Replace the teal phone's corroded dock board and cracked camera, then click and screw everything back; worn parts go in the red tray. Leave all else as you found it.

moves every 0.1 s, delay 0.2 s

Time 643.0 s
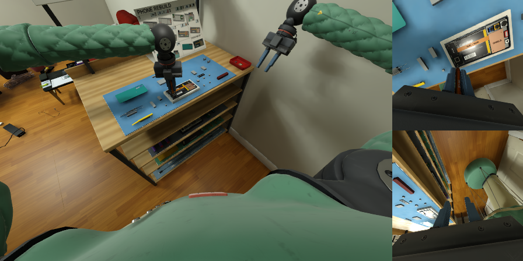C557 R576590396461587469562500422033e678556316 L472608382500600499600500493012e357542329

L499500499500554500500e503505503
L499500498500555500500
L499500498500556500500e504502503
L499500498500556500500
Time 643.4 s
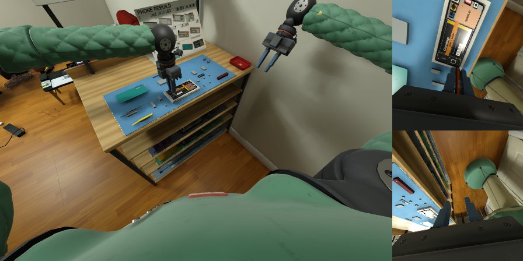C557 R576590396461587469562500422033e678556316 L472609382500600499564499423012e357543330

L499500499500555500500
L499500499500556500500e503506503
L499500499500555500500
L499500499501554500500e504502503
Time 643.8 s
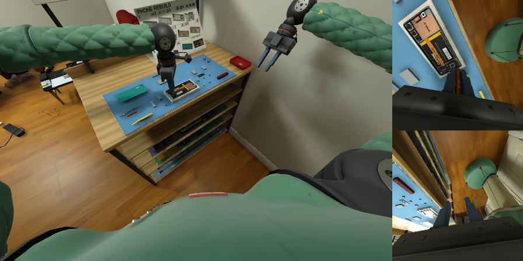C557 R576589396461587469562500422033e678556316 L472608382500600500485499401012e357543330

L500500498500555500500
L499500498500554500500
L499500499500556500500e504503503
L499500499500556500500
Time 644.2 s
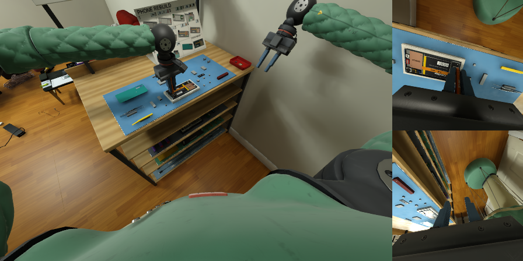C557 R576590396461587469562500422033e678556316 L472608383499600500417500444012e357544330

L499500499500555500500
L499500499500555500500e504504503
L499500499500555500500
L499500499500553500500
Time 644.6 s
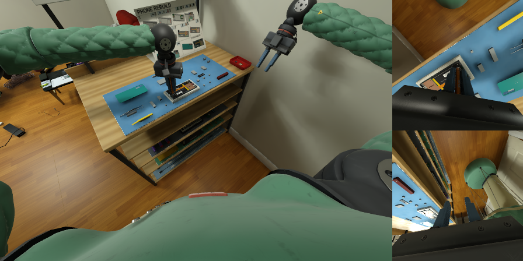C557 R576589396461587469562500422033e678556316 L472608382499600500403499524012e357545330

L499500499500538500500
L499500499500524500500e504500503
L499500499500511500500
hold
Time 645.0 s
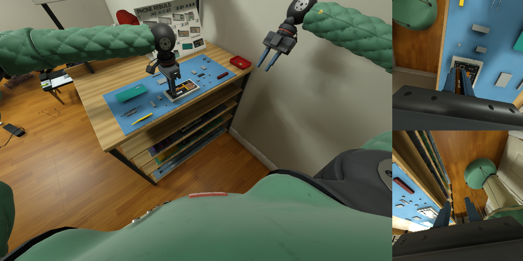C557 R576589396461587469562500422033e678556317 L472608382500600500443500582012e357545329

hold
L499498499500496500500
L499497499500489500500
L499497498500471500500
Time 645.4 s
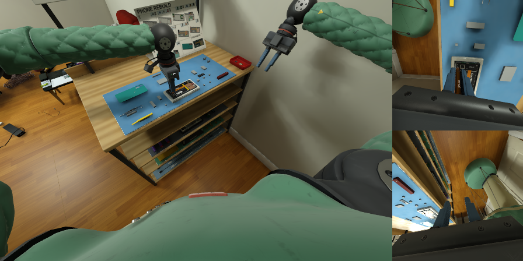C557 R576589396461587469562500422033e678556317 L472608383500600500452500587012e357544329

L500497498500454500500
L500498499501446500500e504499503
L499498499501446500500
L499498499500445500500
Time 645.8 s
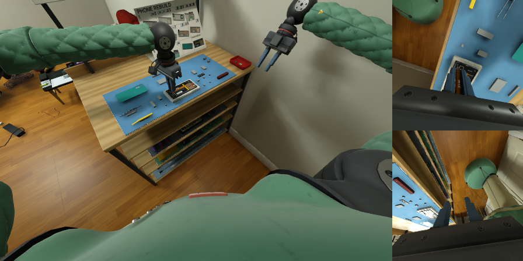C557 R576589396461587469562500422033e678556316 L472607382500600500420500560012e357545329

L499499499500444500500e505502504
L500499499500445500500
L500498498500445500500e504498503
L499499498500445500500
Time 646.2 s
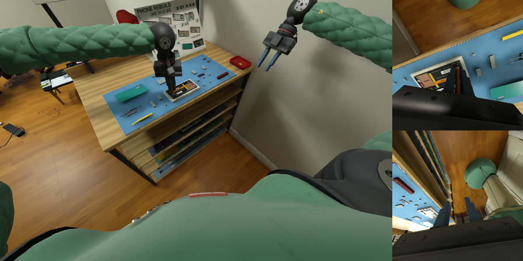C557 R576589396461587469562500422033e678556316 L472608382500600500402500482012e357544329

L499498499500444500500
L499498499500445500500e504500503
L500499499500444500500
L500498499500445500500
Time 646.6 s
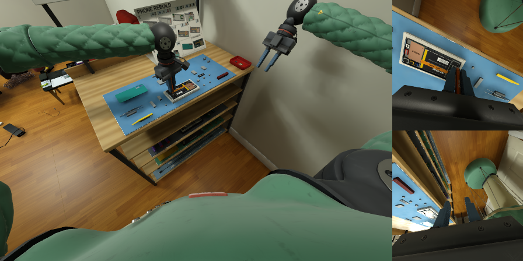C557 R576589396461587469562500422033e678556316 L472608382500600500446500416012e357543329

L499499499500444500500e504500503
L499499499500445500500
L499498498500445500500
L499498498500445500500e505498503
